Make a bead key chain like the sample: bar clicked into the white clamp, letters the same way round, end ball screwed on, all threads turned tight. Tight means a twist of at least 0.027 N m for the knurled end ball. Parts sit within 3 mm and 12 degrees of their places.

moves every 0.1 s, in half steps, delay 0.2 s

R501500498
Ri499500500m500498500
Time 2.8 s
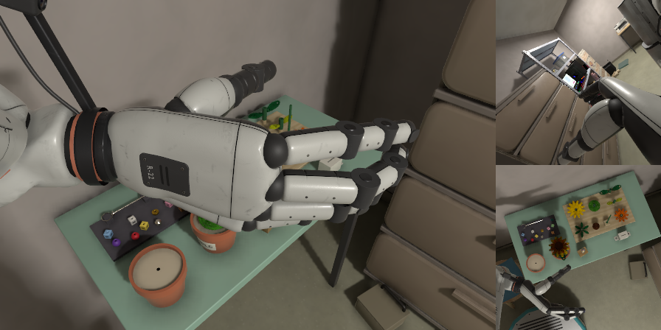C542 R519540321575509565565503424136t521485675i530648677m506649678r482650673l460647646e493482230

Ri497500500m500473498r500485502l500497502
Ri494500500m501437479r501441491l502469509
Ri493500499m502425446r502418458l509424494
Rm503449441r503434425l510416453
Rm502481461r502473443l505453435
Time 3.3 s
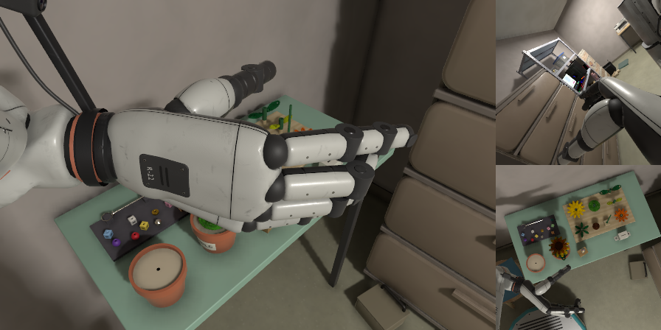C542 R519540321575509565565503424116t521484675i525648677m506596664r483603668l462622654e493482230

Rr501495474l502490452
Rm500499491r501500496l500501485
Rm500500493r501500497l501500497
Rr500500497l500500497 B500497500
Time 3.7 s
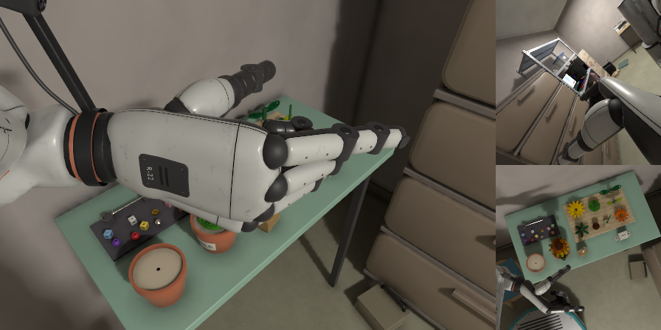C542 R519540321575509565565503424097t521484675i522643678m509562612r485556600l470555588e493482230

Rr500500497l501500497 B502488500
Rr500500497l500500498 B504475500
R505500504r500500497 B506463500
B507453500
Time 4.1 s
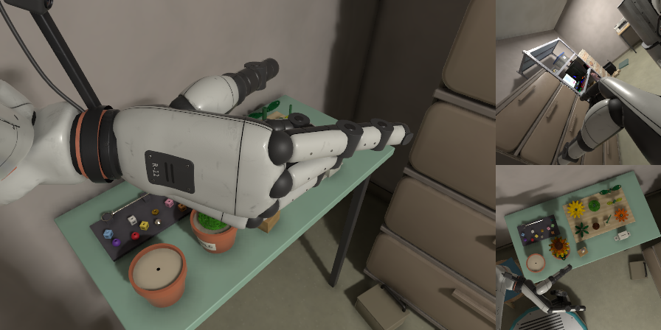C542 R521540323575509565566503425097t521484675i522643678m509562605r486556597l470555586e495482232

Rr500501499 B508446501
B508441501
B509438500
B509437500
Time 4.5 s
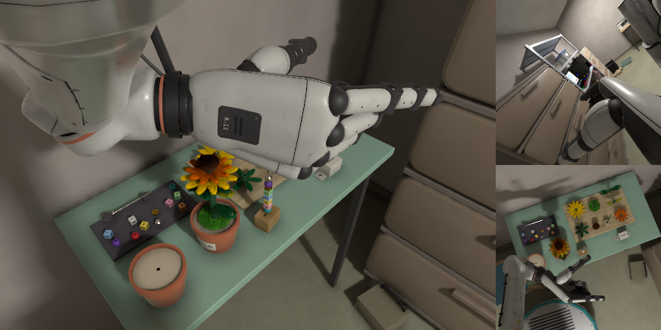C542 R535540340575509566566503425097t521484675i522643678m509562605r486557594l470555585e507482246

B509438501
B508443501
B507450500
B506459500
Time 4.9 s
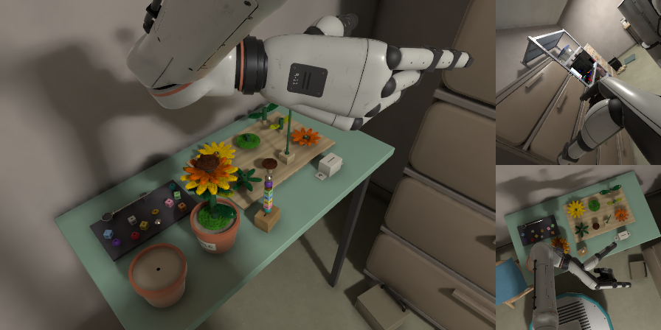C542 R553540361575510566566503425097t521484675i522643678m509562605r486557594l470555585e525482267

B505469500
B503481500
B501492500
hold
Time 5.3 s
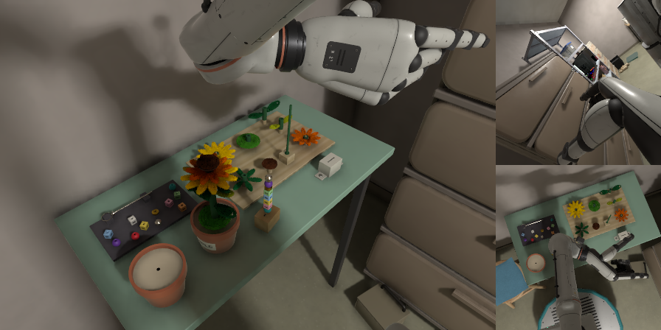C542 R564540373575510566566503425097t521484675i522643678m509562605r486557594l470555585e537482281

hold
hold
hold
R487508505494492498500t500503501i500498500
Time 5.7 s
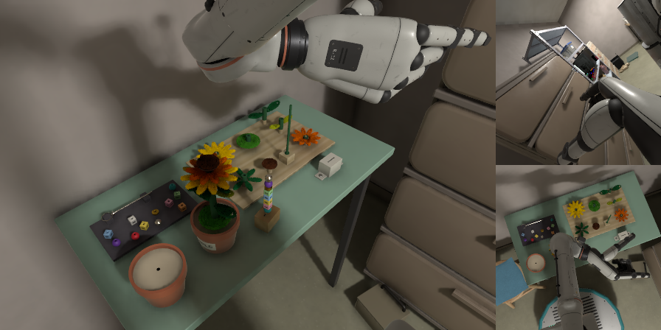C542 R564540373575509566566503425097t521484675i522643678m509562605r486557594l470555585e539482283

R471520512488482493500t500508501i500493500
R461526514484476491500t500511501i500492499
R456528516482472490500t500512500i500493498
R454530517481470490500t500512500i500492499
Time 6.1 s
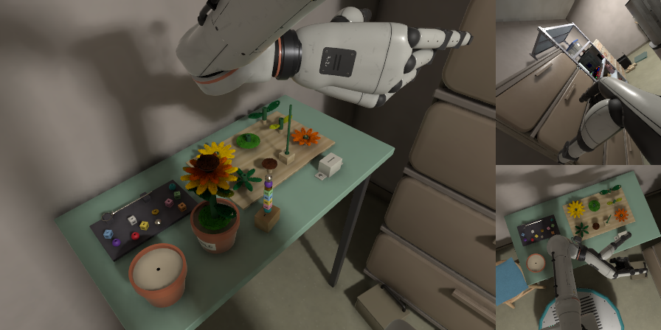C542 R560543376569511571572496431087t522491677i522636679m509562605r486557594l470555585e538482283

R453530519480470491500t500512500i500488500
R455532520480470491500t500513500i500485500
R455532520481470490500t500512500i500486498
R453530519481468490500t500511500i500487489
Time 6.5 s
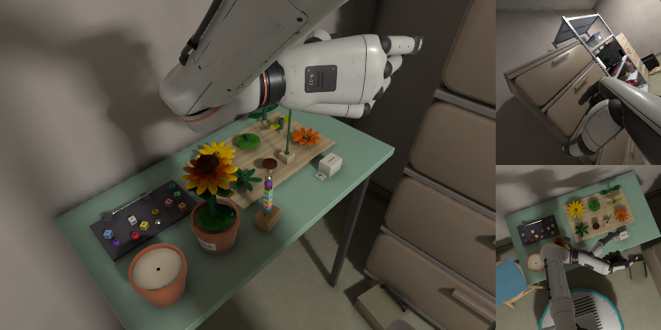C542 R549550381554518583584482449064t522507677i522623678m509562605r486557594l470555585e535482283

R453530519480468491500t500509496i501487480
R455530520480470491500t500509490i502490483
R455532520478470491500t501510483i501497492
R452530521479468489500t500505488i500498498
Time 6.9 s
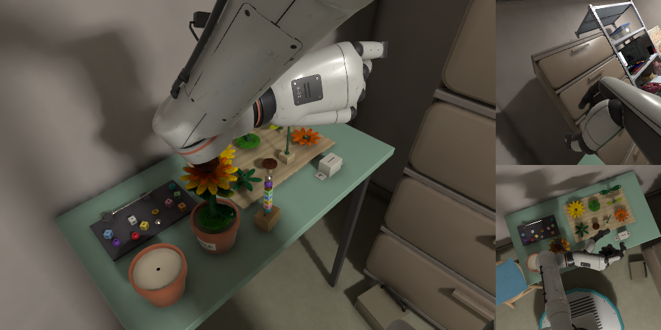C542 R538558386536526590591469473039t522522674i523602661m509562605r486557594l470555585e534482282

R455528520481468490500t501505489
R454530522480468491500t501504494
R454530522480470491500t501504496
R451528523481470490500t499500503i500498500r500500499l500500499
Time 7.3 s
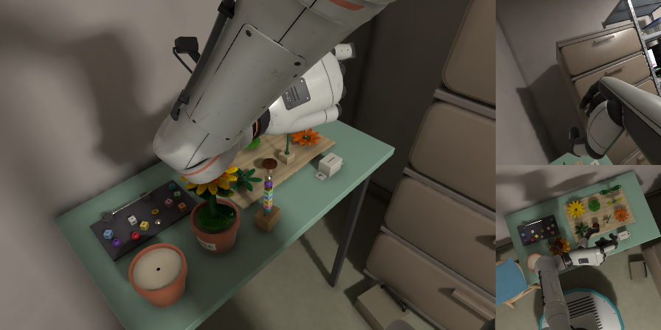C542 R526566391518538591591459499028t523531657i523599656m509562605r486557594l470555585e533482281

R452528521481470490500t500503502i501495498m500500497r500500497l501501497
R452530521478468491500t500499500i500499500m500500501r499500500l501500500
R454528522478468491500t500503497i500498500m500500499r500500499l500500499
R453528519481470490500t500500498i499503501m500500502r500500501l500500501
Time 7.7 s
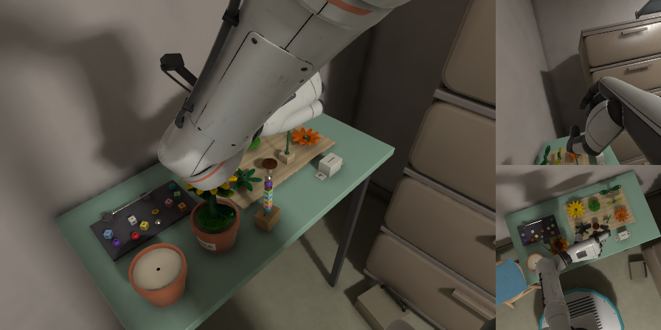C542 R514573396502550586585454525023t523534657i524596655m509562604r486557592l470556583e533482281

R451528518482470490500m500500501r500500501
R451530518481468490500
R453528519481468490500i500501500
R453528519481470490500
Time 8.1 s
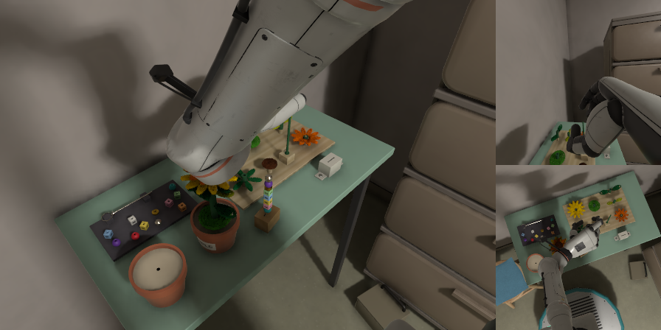C542 R503581400488563577573453550024t523534655i524598656m509562605r486557594l470556584e534482281

R454528517482470490500
R454528517482468490500
R454530515481468490500
R456528512482470492500
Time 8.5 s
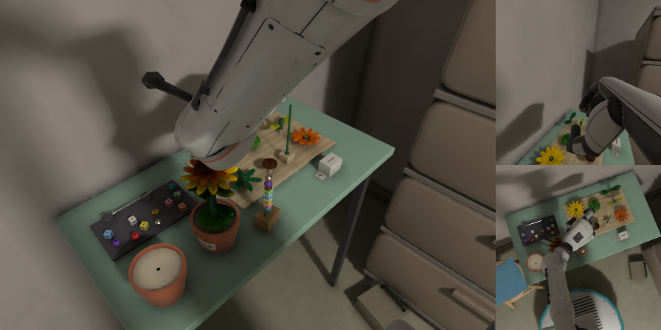C542 R491589403477574563555457571025t523534655i524599656m509562606r486557594l470556584e535482282

R457528510482470492500
R457528508482468490500
R460530507482468490500
R459530504482470490500
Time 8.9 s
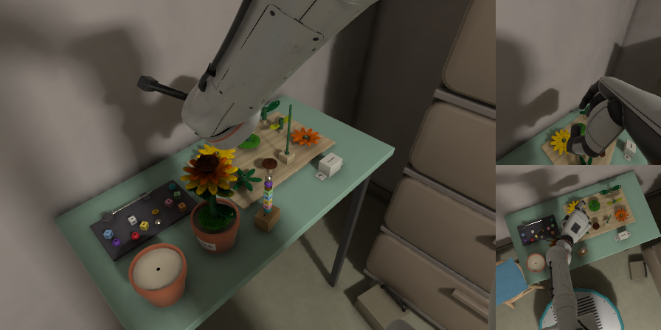C542 R481597405471584545534465587025t523534655i524599656m509562606r486557594l470556584e534483286

R460530503484470491500
R461532499484468491500
R464532498484468491500
R461532494484468491500
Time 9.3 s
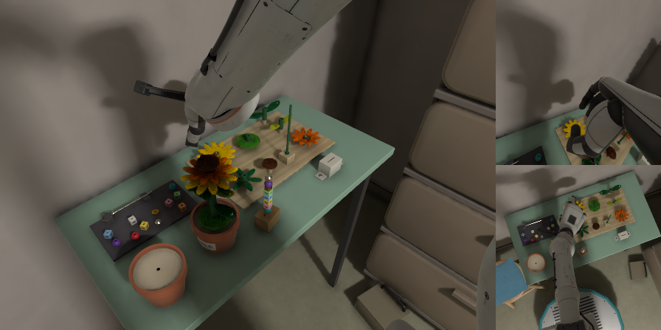C542 R471605404469591526510476596025t523534655i524599656m509562606r486557594l470556584e533485291

R461534490484470491500
R464534487484470491500
R463532484483470493500
R465530481485468494500
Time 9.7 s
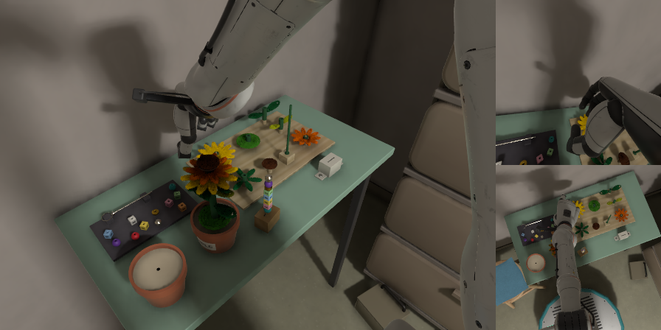C542 R463614401472596507485489598025t523534655i524599656m509562606r486557594l470556584e530489298

R466528477486468492500
R468526473486470492500
R471528470484470491500
R478526469486470492500
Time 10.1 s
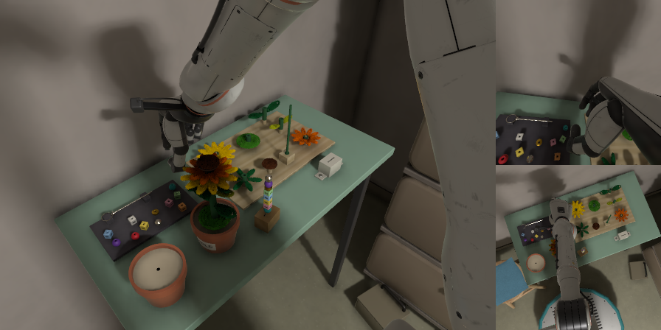C542 R456622396479597490462502592025t523534655i524599656m509562606r486557594l470556584e526493304

R488520473488474493500
R494510482493484497500
hold
hold
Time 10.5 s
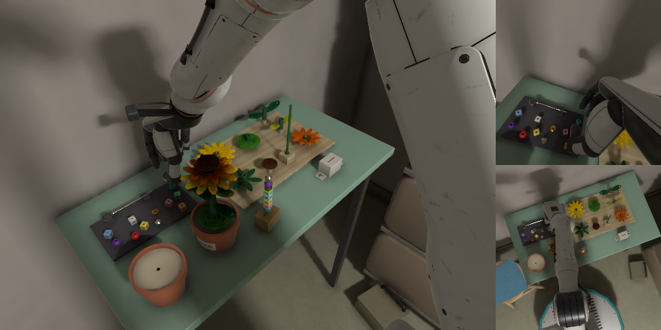C542 R452628389490597477444514582025t523534655i524599656m509562606r486557594l470556584e523498309

hold
hold
hold
hold
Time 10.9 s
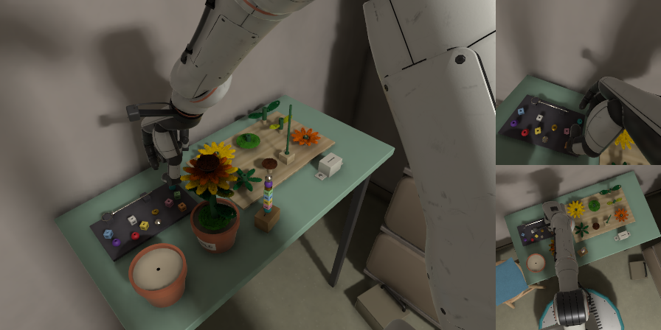C542 R452628389489597476444514581025t523534655i524599656m509562606r486557594l470556584e523498310

R501496498
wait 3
R483506493t501507500i500495500
R463514484t501513500i501489500
R444522474500502500500i501488500
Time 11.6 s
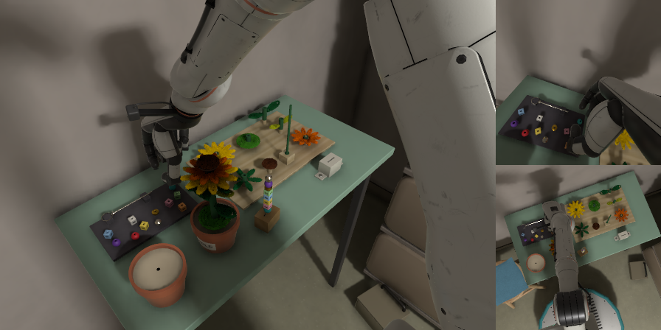C542 R452628388489596476444514581025t523534655i524599656m509562606r486557594l470556584e523498310

R434524470t500498499i500499499
R434528470t501503497i501494497m500500497r500500497l500500498
R442532473t500497500i500496500m500501500r500500501l501500500
R465534485t500502501i500497501m500500501r500500501
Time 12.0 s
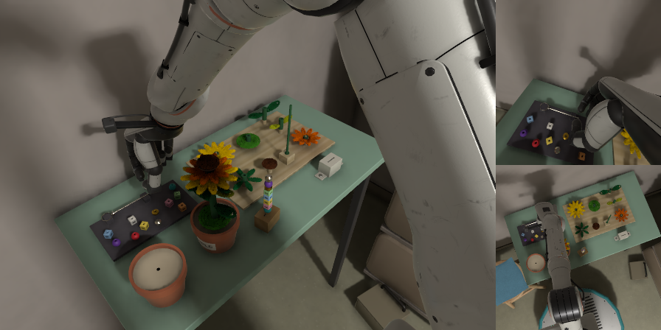C542 R441632384489596476444514582009t524545655i525589656m509562605r486557594l470556584e517501310

R486536492t500500501i500501501l500500501
R498530499t501509497i501493497m500500498r500500498l500500498
R500520500t500502500i500499500m500500501r499500500l500500501
R502508501t500502500i500498500m500500501r500500499l501500500
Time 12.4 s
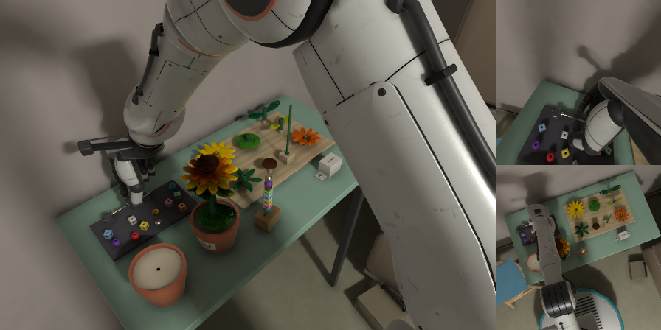C542 R432641380490596476444514582008t524545654i525587656m509562605r486557594l470556584e511506311

R503500499t499499502i499502502r500500501l500500501
R503498499i500501501
hold
hold
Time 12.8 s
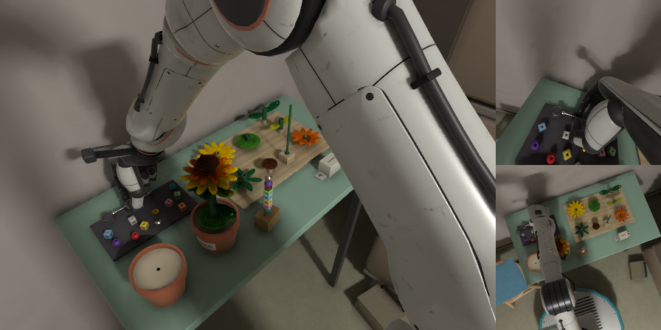C542 R432644381489596476444514582003t524549654i525584656m509561605r486557593l470556584e510507313

R503502499l501500500
R503506499
R501508498
R500506500
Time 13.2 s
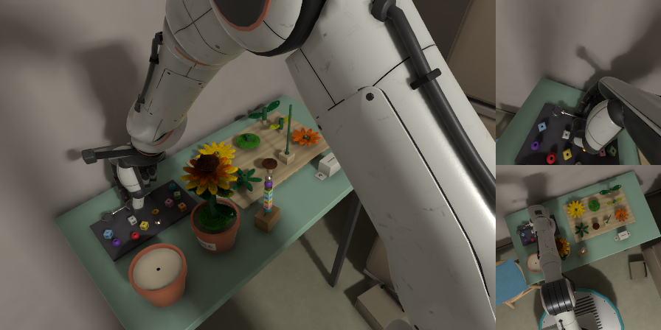C542 R432644380489596476444514582004t524548655i525585657m509562605r486557594l470556584e510508313

R501506498
R503508499
R503508499
R502506501
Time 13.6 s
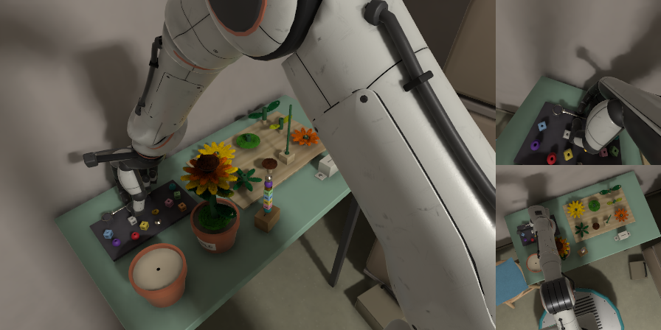C542 R432646380489596476444514582004t524548655i525585657m509562605r486557594l470556584e509509313

R503498499
hold
Ri499502501
R501498498
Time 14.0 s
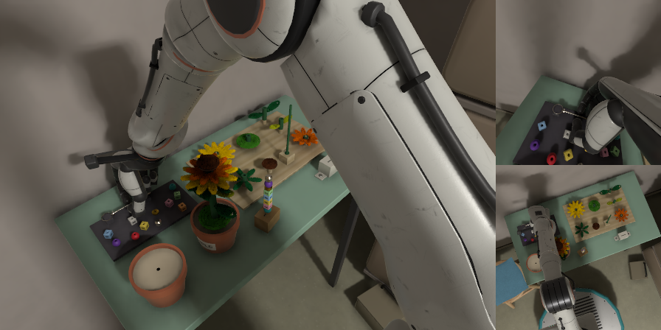C542 R432647381489597476444514582003t524548655i526585656m509562605r486557594l470556584e509509314

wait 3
R502498501t500503500i500498500
Rt500505500i500495500
Rt500505500
Ri501495500
Rt500503500i500495500
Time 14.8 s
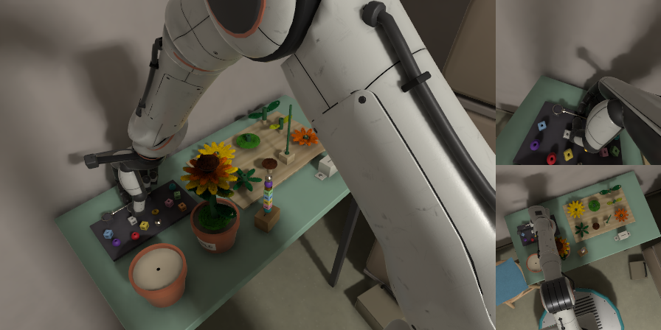C542 R432647381489596476444514582000t524551655i525584657m509562605r486557594l470556584e509509314

Rt500503500i500495500
Rt500504500i500495500
Rt500500499
R501498498t501501498i501498498m500500499r500500499
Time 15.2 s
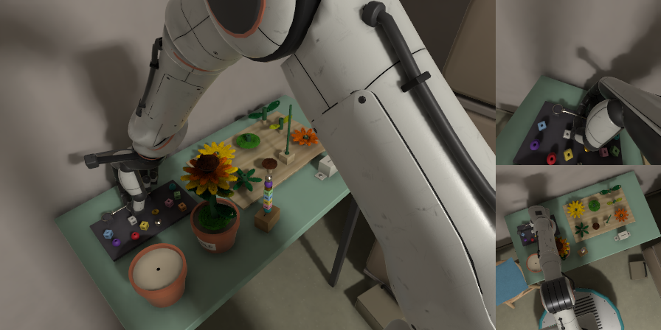C542 R432647381489596476444514582000t524555655i526578657m509561605r486557594l470556584e509509314

Rt501503498i501497497m500500496r500500496l500500496
Rm500500495l501500496
Ri500497499m500500495r500500496l501501496
Rm500500495r500500496l501501496
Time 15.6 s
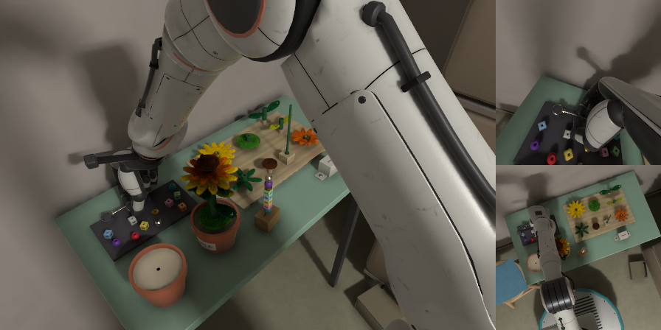C542 R432647380489596476444514582000t524555654i527576656m509561603r486557592l470556583e509509314

Rm500500496r500501496
Rm500500496r500501496l500501497
Rt500504499m500500496r500501496l500501497
R503492499
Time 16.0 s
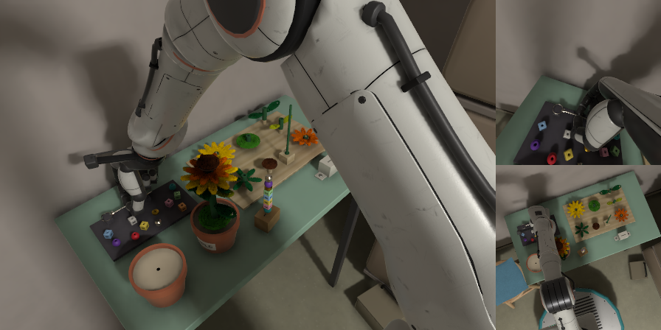C542 R432647380489596476444514582000t524556654i526576657m509562597r486557587l470557578e509509314

R503486499m500501497r499502498l500501498
R503476497
R504470495
R504468495t501503498m500501500r500501499
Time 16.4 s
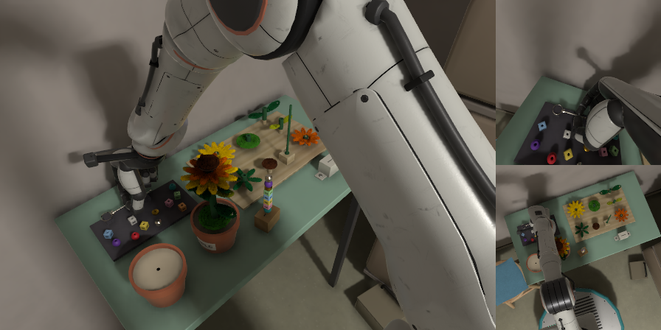C542 R432645380489596476445514582000t524556655i526576657m509562592r486558583l469558575e509508313

R505472498
R505482498
R503492499
hold
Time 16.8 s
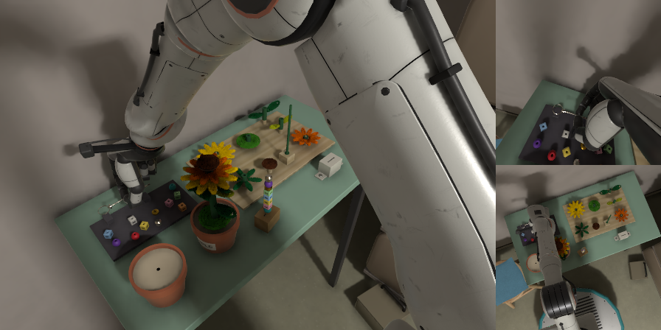C542 R433639380489597476444514582000t524556654i526576657m510563591r486560582l469559574e511505311

hold
R503482499
R506464500502498501500
R528454510507488499500
